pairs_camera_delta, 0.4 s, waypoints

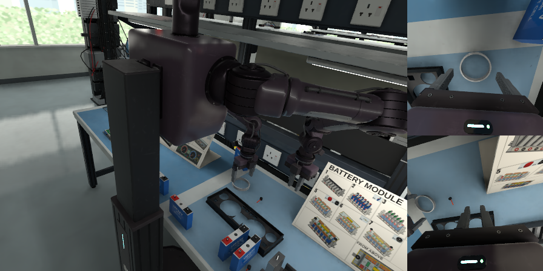R 364 202 933, -9 87 48, 55 45 -70, 23. L 191 203 1143, -9 87 48, 85 -18 49, 101. Base. Camera 764, 9 -87 -48

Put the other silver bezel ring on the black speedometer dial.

R: position x=+0 y=+0 z=+0 grip=+1 | L: position x=-2 y=+34 z=+20 rotation rx=-0.1 ry=-0.1 rz=+0.2 | base forward=+0 left=+0 turn_left=+0.0
